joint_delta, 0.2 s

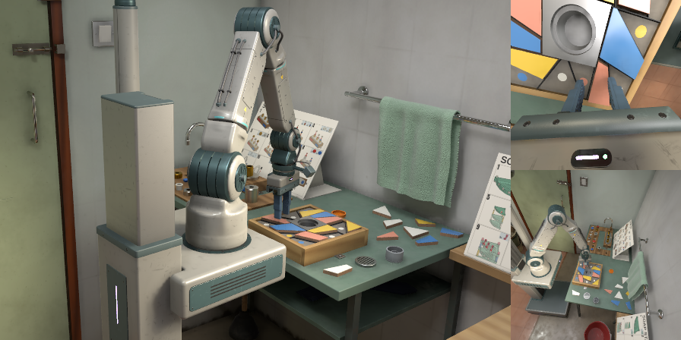R joints -27 29 -7 130 9 22 -92, 415 138 78, 1 0 -100, -97 -26 -1, 36. Torso joints 507. Base. Camera -771 -1030 717, 65 70 -29, 74 -67 3

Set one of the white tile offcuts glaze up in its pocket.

R561506504447483546450540
